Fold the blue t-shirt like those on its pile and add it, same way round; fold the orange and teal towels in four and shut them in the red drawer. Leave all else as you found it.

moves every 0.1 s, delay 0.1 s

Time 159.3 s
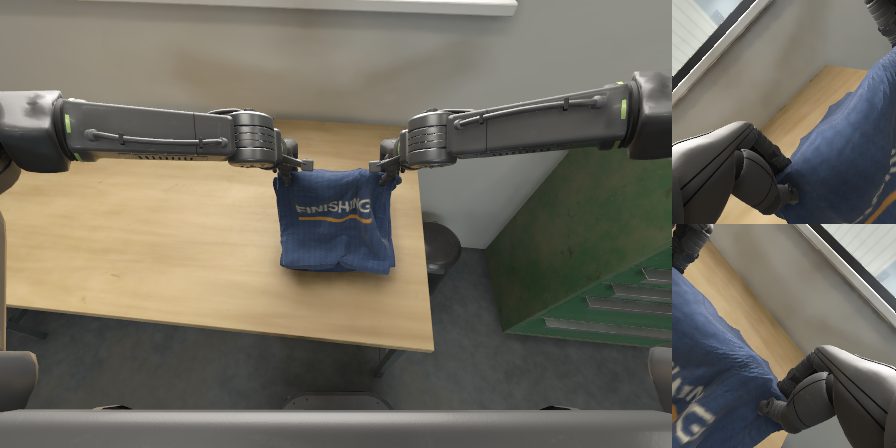C554 R525604362499600506484494599003t524524604i518542605m504537604r490535600l477540592e590530302 L474604363501600506486506401006t507478604i518460605m503459607r489459603l477460592e405537305 E500554

hold
hold
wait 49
R500501502 L499501502
R500504505 L499504506
R500509510 L499508511
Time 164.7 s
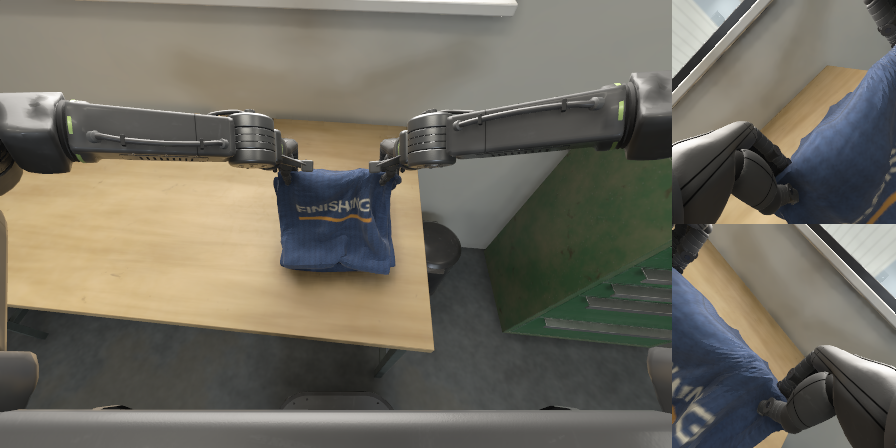C554 R525604362499600507484493599003t524524604i518542605m504537605r490535600l477540592e589530302 L474605363501600507485507401006t507478604i518460605m503459607r489459603l477460592e405538305 E500554

R500513514 L499512515
R500515517 L499515517
R500516518 L499516518
R500516518 L499516518
R501517517 L499516517501499500500
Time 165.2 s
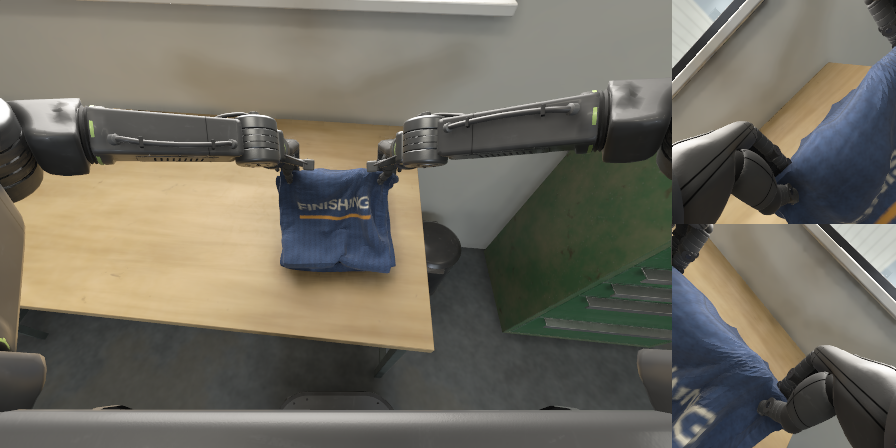C554 R525610368499600506484493599003t524524604i518542606m504537605r490535600l477540592e587534305 L474609369501600507486507401006t507478604i518460605m503459607r489459603l477460592e408541307 E500554

R500517517501501501500 L499517517
R500518517 L499518516
R500518516e486512508 L499518516
R500519516500500500500 L499519516500500500500
R501519515 L499519516499500500500
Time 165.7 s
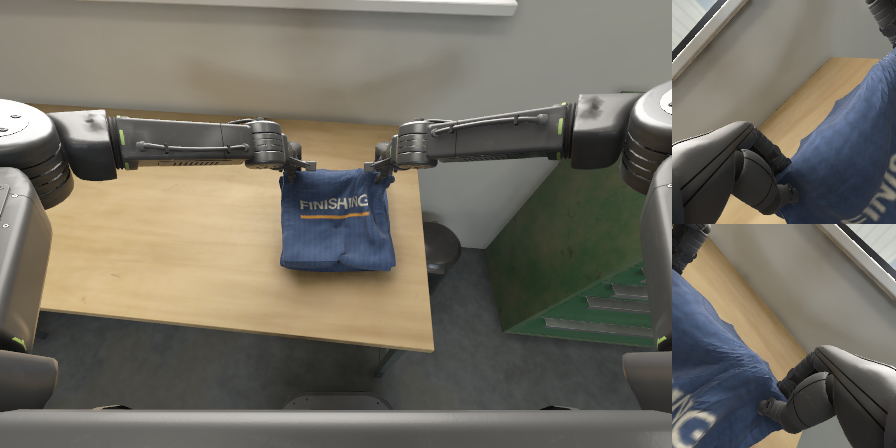C554 R525617375498600507485493599003t524524604i518542606m504537605r490535600l477540592e583540308 L474617376501600507486507401006t507478604i518460605m503459607r489459603l477460592e412546310 E500554

R501520515499500499500 L499520515
R501520514 L499520514499500501500
R500520514499500499500 L499520514
R500521513499500500500e488525504 L500520513499500500500e518512506
R500521512498500500500e487524504 L499521513498500500500
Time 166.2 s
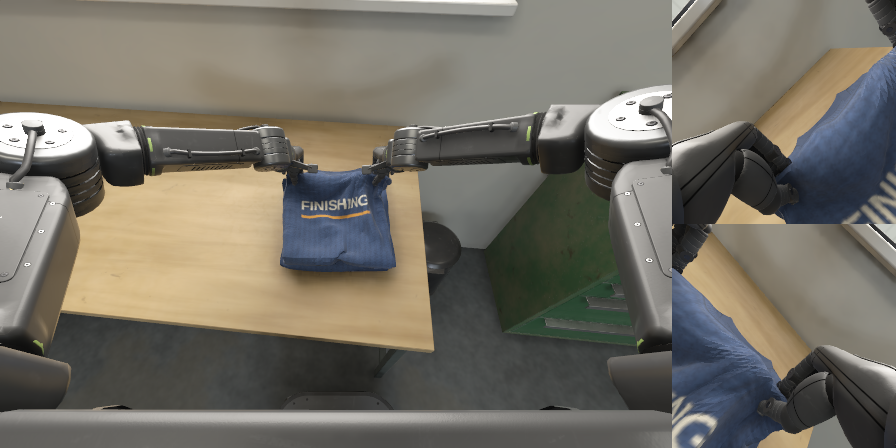C554 R525625381499600505485495599003t524524604i518542606m504537605r490535600l477540592e577545310 L474625382500600505486505401006t507478604i518460605m503459607r489459603l477460592e417552311 E500554

R501522512498500500500e486525504 L500521512498500500500
R501522511498500499500e484520503 L499521511498499501500
R501519509498500499500 L499519508498499501500
R500515506498500499500 L499515506498500500500
L499509503498500500500
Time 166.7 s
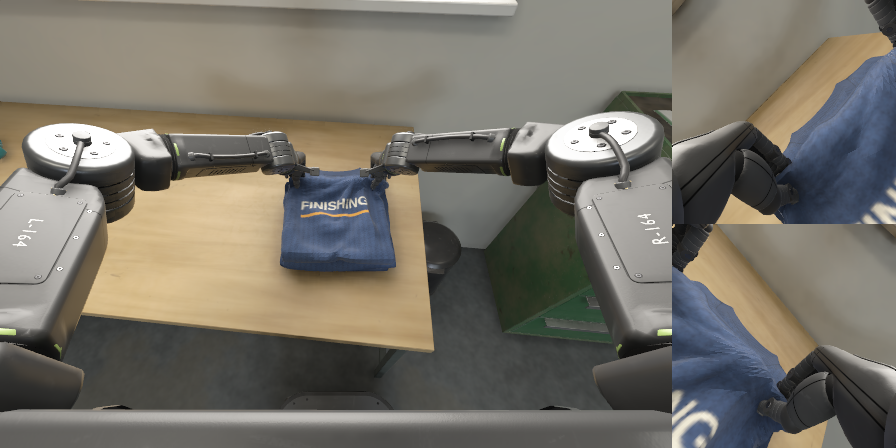C554 R525634386499600502485498599003t524524604i518542605m504537605r490535600l477540592e572553312 L474633387500600502486502401006t507478604i518460605m503459607r489459603l477460592e424556313 E500554

hold
hold
hold
hold
hold
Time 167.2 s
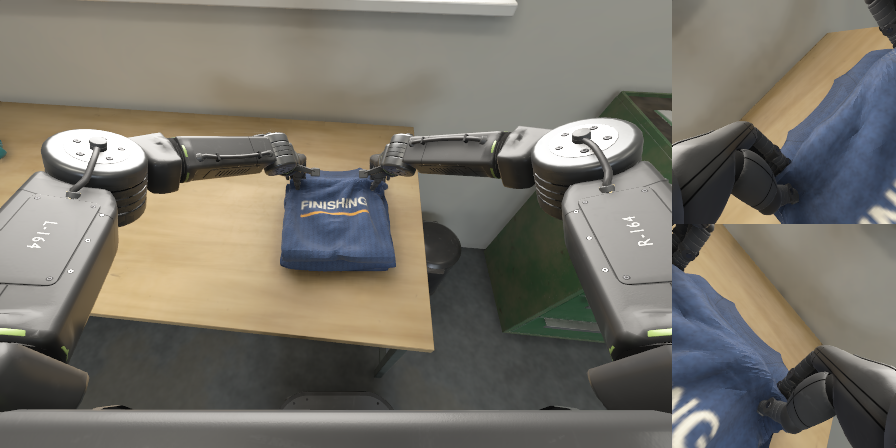C554 R525636387500600501485499599003t524524604i518542605m504537605r490535600l477540592e570555312 L474636388500600500486500401006t507478604i518460605m503459607r489459603l477460592e426558314 E500554

R501500499 L499500499
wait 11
R500500498502501500500 L499500498503500500500
R501501498505501501500 L499501498506500500500
R501501497510500502500 L499502497510500499500
R501501497513500502500 L499502497514500498500
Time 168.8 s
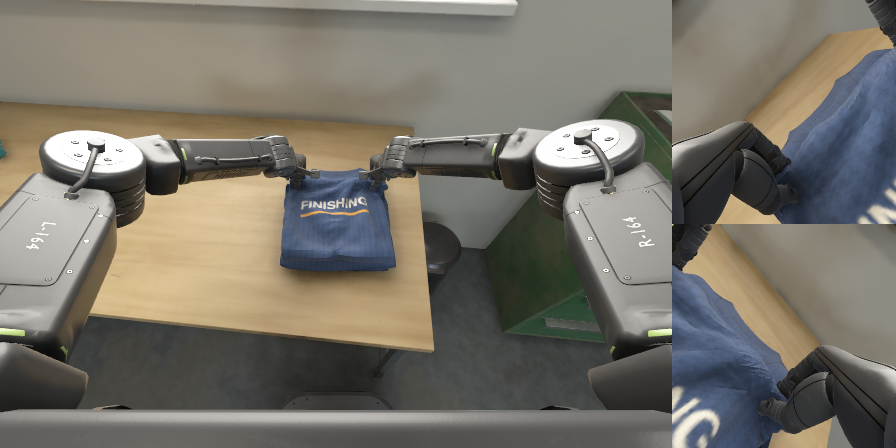C554 R525636387499600503485497599003t524524604i518542606m504537605r490535600l477540592e571555312 L474636388500600504486504401006t507478604i518460605m503459607r489459603l477460592e425558313 E500554

R501501496516500502500 L500502496516500498500
R500502496517500503500 L500502496517500498500
R500502497517500503500 L500502496517500498500
R500502497517500503500i496477487e512525490 L500502497517500497500
R501501498515500502500 L500502497516500498500
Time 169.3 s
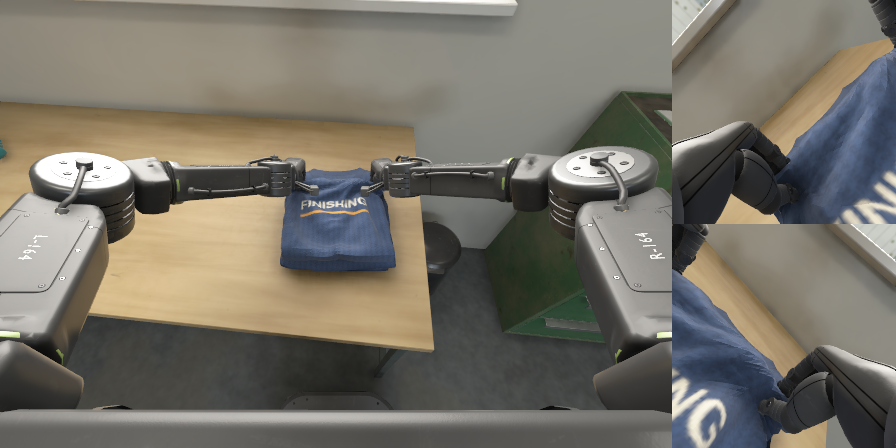C554 R525637387496597524485476596003t524525604i518543606m504537605r490535600l477540592e577561309 L474637388502597524486524404006t507477604i518459605m503459607r489459604l477460592e420564311 E500554

R501501498512500502500 L500502498513500498500m502514491
R501501499508500502500 L500501498
Ri496476487
hold
hold
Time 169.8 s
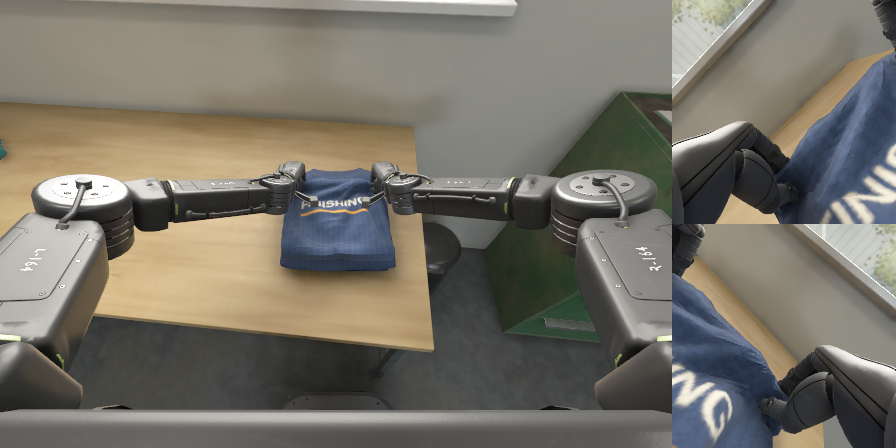C554 R525637387494593536486464592002t524526604i518544606m504538605r490535600l477540592e580567306 L474637388505593537487537408006t508477604i518459605m503458607r489459604l477460592e417570308 E500554

hold
Rt495534484 Lt509462482
R500499500t494529488i497482492m500496497r499505502l498504501 Lt508467486i498516492m501508494r500498500l498496501
R500499501t490506500i500505501m499517503r497522505l495517503 L500500501t505491499i500492501m500487500r499483502l495482503
R500499502t489478502i500526502m499536502r498541503l497534500 L500499502t505520502i500471502m500468500r498465500l498465500e504497503
R500499503t490472501i500537499m500537500r499540500l502536496 L500499503t504529501i500463500m501463499r500468499l502466497
R499498503499500499500t492466497i498533496m500526497r501526498l504526494 L500498503499501500500t503534498i499465497m502471497r501476497l504476495
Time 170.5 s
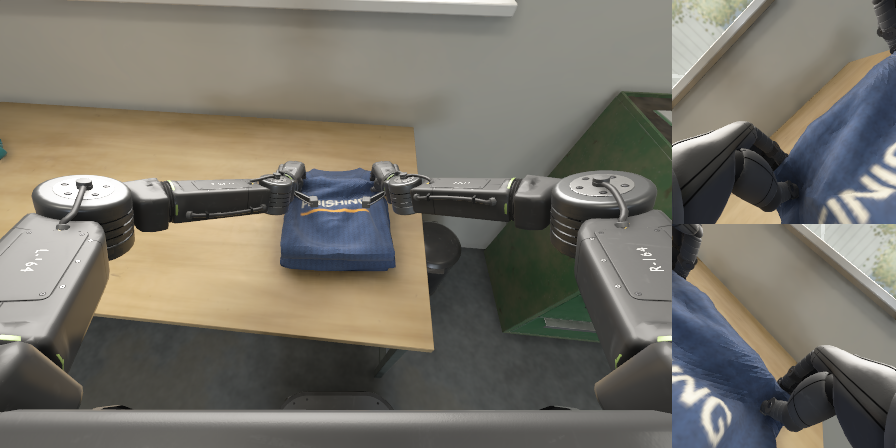C554 R525637387494593536486463592017t519524605i519553608m503554608r488556605l472557595e580568306 L474637388505593537487537408018t511476605i518447607m502445608r487442606l472442595e417570308 E500554

R499498503t495474495i498519496m500515497r502511498l503512496 L500498503t502526495i499482497r503488497
R500497503t496482494i499506498r502505499l501505497 L500498503t502517495i500495499m501496499l501494497
R500498503i500500501 L500498503499500500500i500501500m500499500r501497499
R500498503499500500500t499495498i500499501m500501500 L500498503
R500498503t500500501l501500501 L501498503t500501500
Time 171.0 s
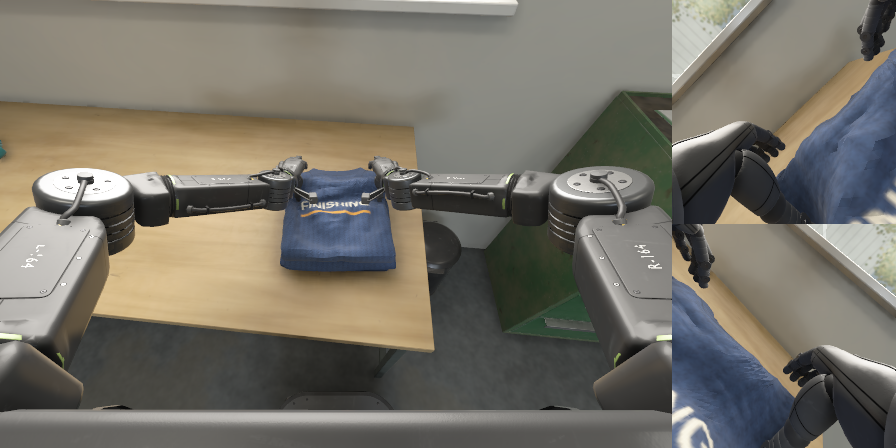C554 R525636389495593535486464592081t510486601i517585605m503583605r490583602l476582588e579567307 L474637390505593536486536408081t514513602i517416605m504417605r490417602l477420590e418568309 E500554

R500498503t501503502i500499500 L501498503499500500500t499498501
R500498503t501505502 L501498503t499496501
R500498504499500499500t501506502l500501500 L500497503499500500500t499495501
R500497504t501506502 L499497504t500495501
R500497504t501506502 L499498504499500500500t500495501l500497499
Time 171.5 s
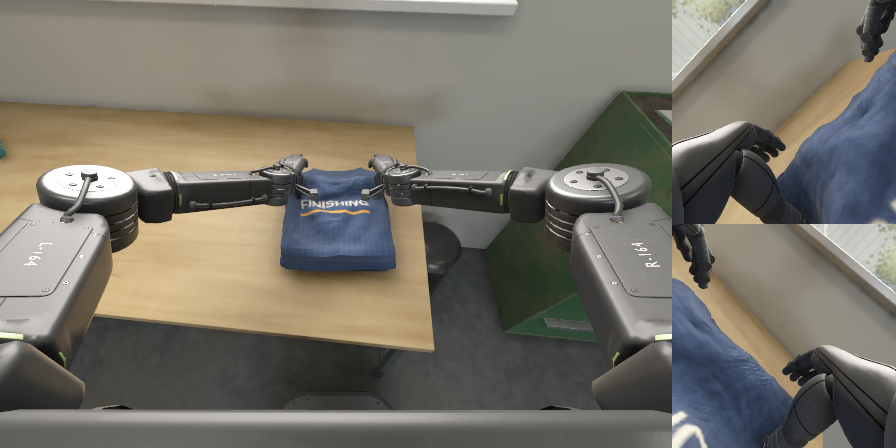C554 R525636390495594534486465593081t511489603i517583606m503583605r490584602l477582589e578566307 L474636391505594534486535407081t513511603i517417605m503417605r489416602l477419589e419567310 E500554

R500497503499500500500t501506501 L500498504t500495501
R500498503t501505501 L500498503499500500500t500496501
R500498503t501504500 L500498503t500497501
R500498504499500500500 L500498503499500500500
R499498504 L501498503t500498501
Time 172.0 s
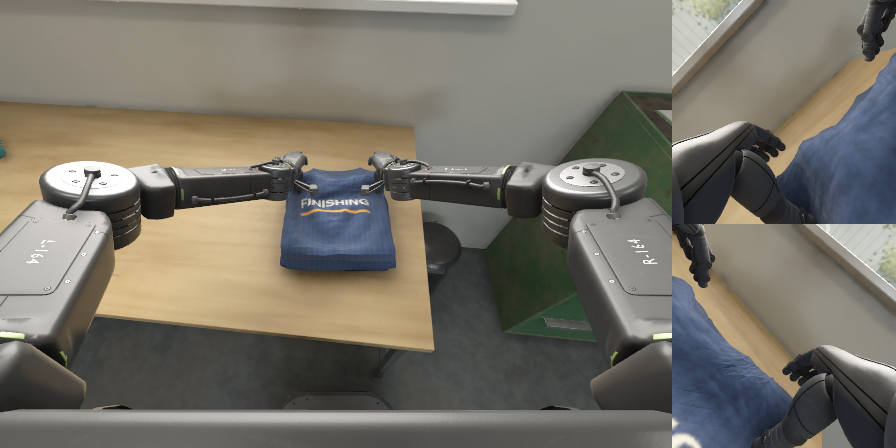C554 R525635392495594533486467593075t513496604i517583606m503583605r490584602l477583588e577565308 L474636393505594533486533407076t513505604i517417605m503417605r489416602l477417588e421566310 E500554

R499498504 L501498503499500500500
R500498503 L500498504
R500498502 L500498503499500500500
R500498502499500499500t500500501 L500498502
hold
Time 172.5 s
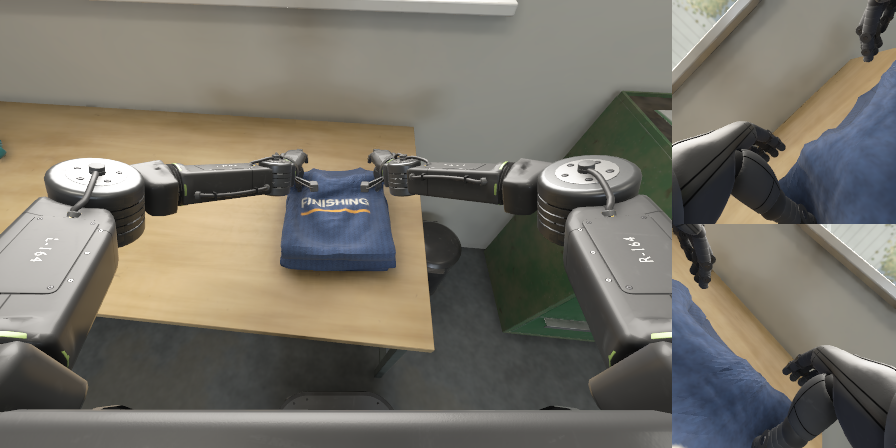C554 R525635394495595532486468594074t513497604i517583606m503583605r490584602l477583588e575564309 L474635395505595532486532406075t513504605i517417605m503417605r489416602l477417588e422566311 E500554

hold
R500499499500500500500
hold
Rt499501500
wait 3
L499500499t499500500
hold
hold
Rt500501500 Lt500499500
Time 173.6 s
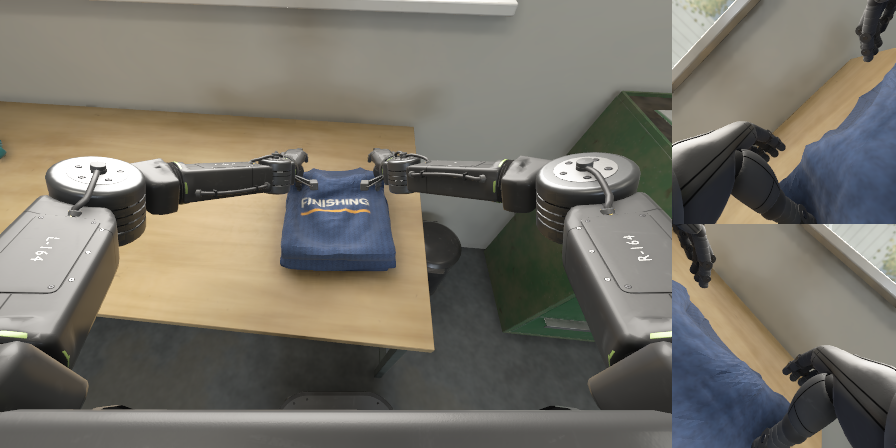C554 R525635394496595531485469594075t512496605i517583606m503583605r490584602l477583588e575564309 L474635395505595531486532406075t512505605i517417605m503417605r489416602l477417588e422566311 E500554

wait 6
Rt500500499 Lt501500500
hold
hold
hold
Rt500501501 Lt500499500
hold
hold
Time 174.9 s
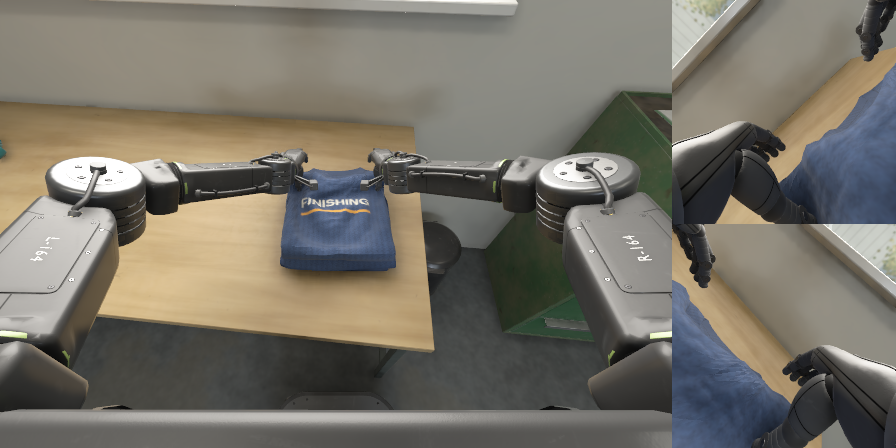C554 R525635394496595531485469594076t513495604i517583606m503583605r490584602l477583588e575564309 L474635395505595531486532406075t513505604i517417605m503417605r489416602l477417588e422566311 E500554

hold
Lt499499500
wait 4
Rt499501501
hold
hold
hold
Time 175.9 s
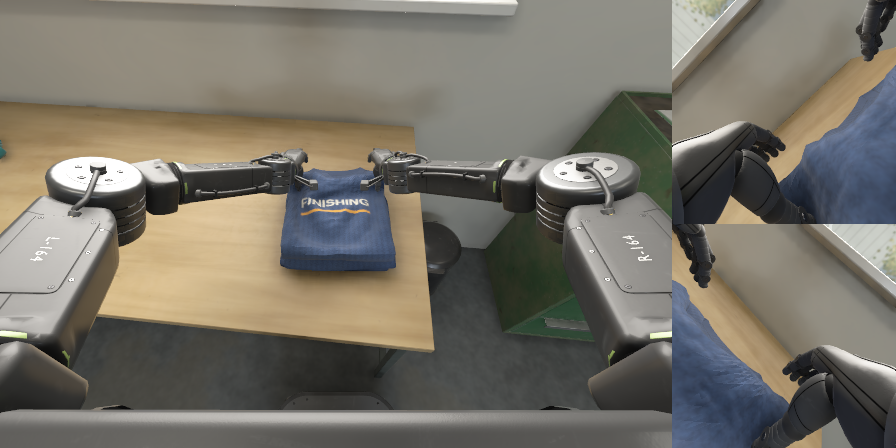C554 R525635394496595531485469594075t512495605i517583606m503583605r490584602l477583588e575564309 L474635395505595531486532406075t512504604i517417605m503417605r489416602l477417588e422566311 E500554

hold
Rt500501500 Lt500499501
Rt500501499
hold
hold
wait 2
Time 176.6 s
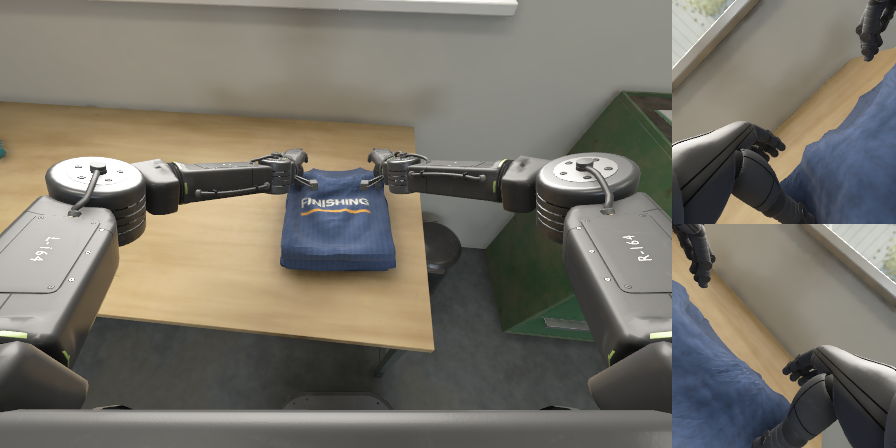C554 R525635394496595531485469594075t513496604i517583606m503583605r490584602l477583588e575564309 L474635395505595531486532406075t512504605i517417605m503417605r489416602l477417588e422566311 E500554

hold
hold
Lt500500499
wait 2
Rt500500501
hold
Rt500501501
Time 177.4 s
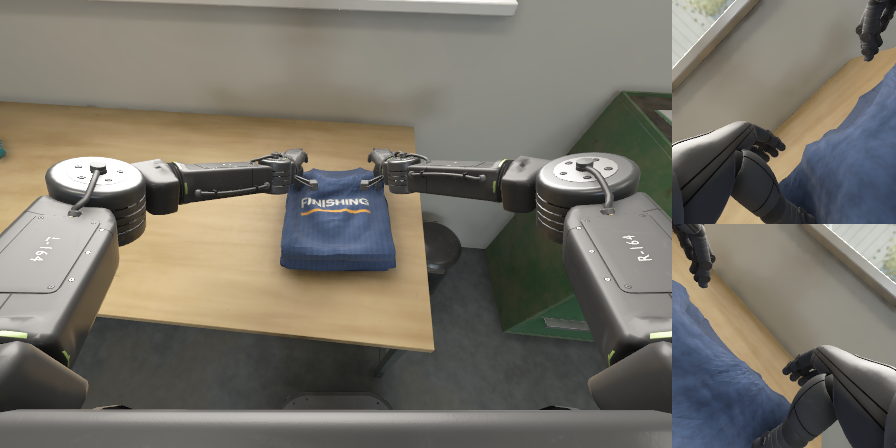C554 R525635394496595531485469594075t512495604i517583606m503583605r490584602l477583588e575564309 L474635395505595531486532406075t513505604i517417605m503417605r489416602l477417588e422566311 E500554

hold
hold
hold
Rt500501500 Lt501499501
hold
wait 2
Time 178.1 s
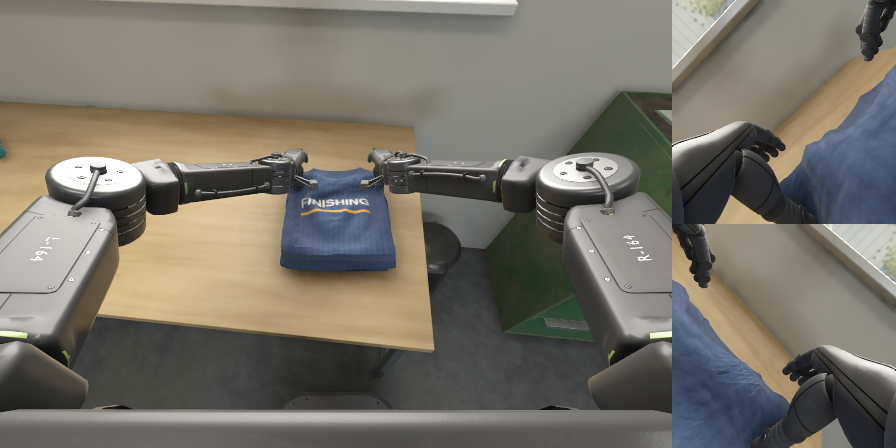C554 R525635394496595531485469594075t513496605i517583606m503583605r490584602l477583588e575564309 L474635395505595531486532406075t513505605i517417605m503417605r489416602l477417588e422566311 E500554

Lt500499500
hold
hold
hold
Rt500500499 Lt499499500
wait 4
Rt500501501
hold
hold
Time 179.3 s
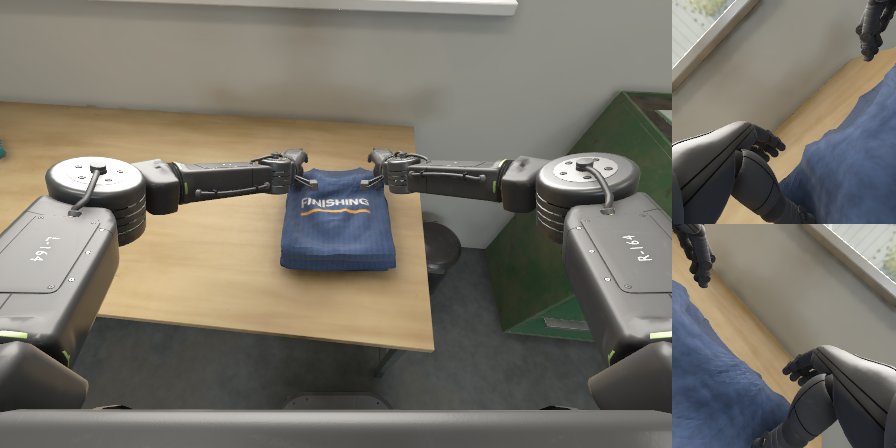C554 R525635394496595531485469594076t513495604i517583606m503583605r490584602l477583588e575564309 L474635395505595531486532406075t512504604i517417605m503417605r489416602l477417588e422566311 E500554

hold
Rt499501500
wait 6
Lt500500501
Rt500501501
hold
hold
hold
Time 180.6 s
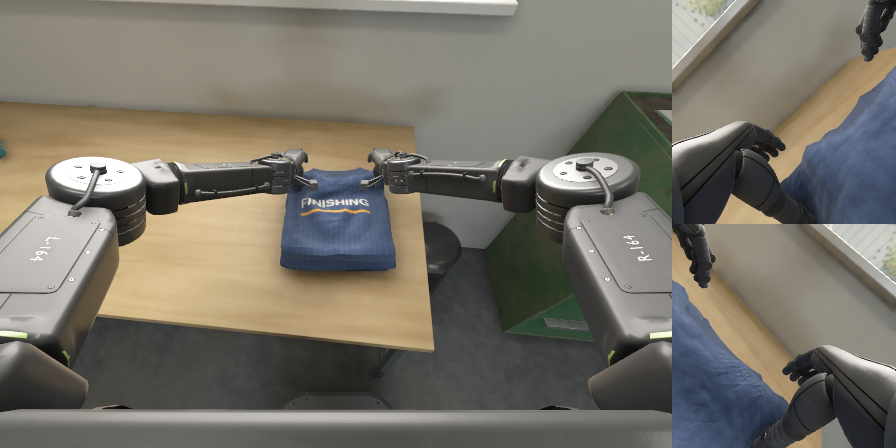C554 R525635394496595531485469594075t512495605i517583606m503583605r490584602l477583588e575564309 L474635395505595531486532406076t512505605i517417605m503417605r489416602l477417588e422566311 E500554

R500493500497500500500i500497500m500497500r500497500l500497501e495490504 L500493500497500501500t500498500i500503500m500503500r500504500l500501501
R500486500494500499500t500507500i500492500m500491500r500492500l500493503e492478507 L500485501494500501500t500493500i500509500m500508500r500509500l500506503
R500475502490500499500t500509500i500489500m500488500r500489500l500489503 L500474503489500502500t500490500i500512500m500511500r500513500l500510503
R500468504486500498500t500509499i500490500m500489500r500489500l500494502 L500467504486499502500t500491500i500511500m500512500r500507500l500510502
R501465507484501497500t500507499i500497500m500495500r500496500l500496500e481462509 L501465507483499503500t500491500i500504500m500505500r500505500l500505501
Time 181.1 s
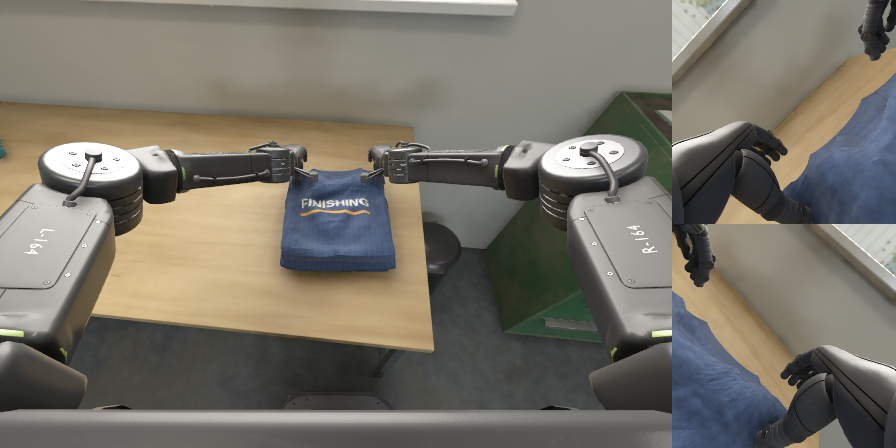C554 R525631395496597524485475596058t513503605i517574606m503574605r490575602l477573592e573559311 L474631396503597524486524404058t513497605i517427605m504426606r489427602l477425592e423561312 E500554

R500465510482500497500t500502500i500497500m500497500r500496500l499500499e476473509 L501465510482500503500t500498500i500503500m500504500r500503500l500503500
R500466514481501497500t500503500i500498500l499501499e473487506 L501466514481500503500t500499500
R498467516481500498500t500504500m500498500r500494500l499498498e466498507 L502467516481500502500t500499500l500501500
R497472514483499498500t501516498i500493499m500496499r500499500l499501498 L503472514483500501500
R497478511486498499500t500501500i501499500m500499500l500502498 L503477511487501500500
